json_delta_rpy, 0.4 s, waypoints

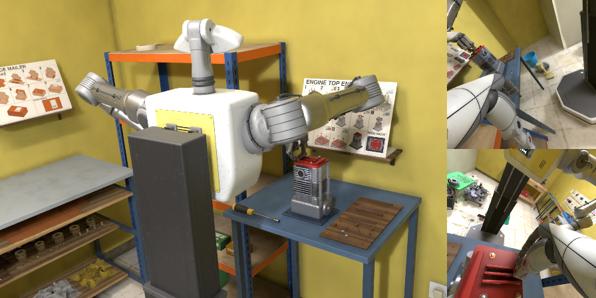R 557 -4 241, 0 -1 -100, -91 42 -1, 0, tips 18 42 123, 19 61 124, 7 49 68, -11 46 60. L 311 359 117, 0 0 -100, -30 95 0, 74, tips 9 10 133, 16 -112 134, 6 -47 81, -11 -43 72. Base. Camera -827 -788 817, 73 61 -31, 62 -78 -8

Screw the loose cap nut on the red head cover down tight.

{"right": {"position": {"x": -0.6, "y": -2.3, "z": -0.8}, "rotation": {"roll": 0.3, "pitch": 0.2, "yaw": -46.9}, "thumb": {"thumb_x": 1.4, "thumb_y": 12.0, "thumb_z": -4.7}, "index": {"index_x": 2.1, "index_y": -11.0, "index_z": -5.5}, "middle": {"middle_x": 0.0, "middle_y": -0.1, "middle_z": 0.5}, "ring": {"ring_x": 0.0, "ring_y": 0.0, "ring_z": -0.1}}, "left": {"position": {"x": 0.1, "y": 0.0, "z": 0.0}, "thumb": {"thumb_x": 0.0, "thumb_y": 0.2, "thumb_z": 0.3}, "index": {"index_x": 0.2, "index_y": -0.1, "index_z": 0.0}, "middle": {"middle_x": 0.0, "middle_y": 0.0, "middle_z": -0.1}, "ring": {"ring_x": 0.0, "ring_y": 0.0, "ring_z": -0.1}}}
